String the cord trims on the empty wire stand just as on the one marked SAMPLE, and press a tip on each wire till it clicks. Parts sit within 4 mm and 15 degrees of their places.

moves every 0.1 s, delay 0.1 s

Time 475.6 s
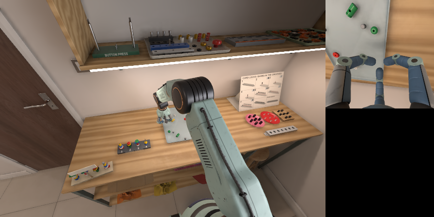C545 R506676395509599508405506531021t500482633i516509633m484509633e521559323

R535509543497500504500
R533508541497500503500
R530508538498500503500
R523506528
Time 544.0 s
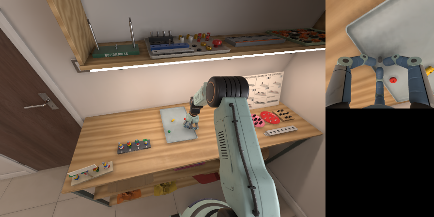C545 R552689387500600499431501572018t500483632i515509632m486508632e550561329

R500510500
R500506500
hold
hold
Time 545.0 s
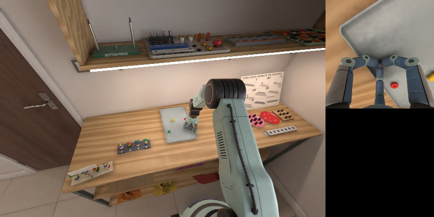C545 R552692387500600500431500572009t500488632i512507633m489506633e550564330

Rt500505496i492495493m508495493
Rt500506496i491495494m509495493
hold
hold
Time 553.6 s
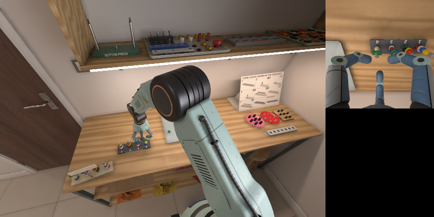C545 R468662353500600500405500532040t500472633i524514633m476514632e508541303

R485480497
R491490499
hold
hold
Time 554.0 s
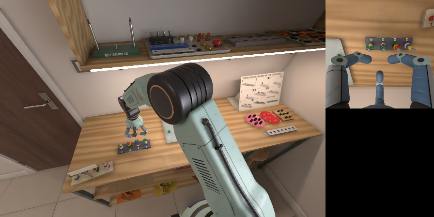C545 R461653352500600500405500531040t500472633i524514633m476514632e507539299

R500500500
hold
hold
hold
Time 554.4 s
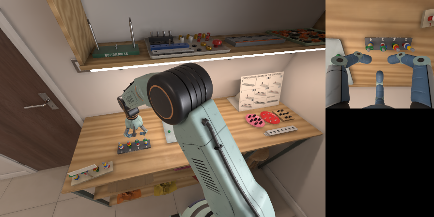C545 R461653351500600499405500531040t500472633i524514633m476514632e507539299

hold
hold
hold
hold
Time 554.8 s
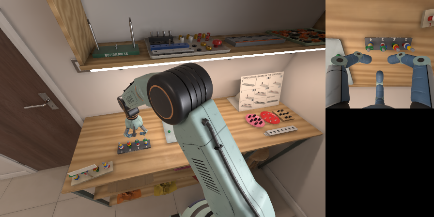C545 R461653351500600499405500531040t500472633i524514633m476514632e507539299

done
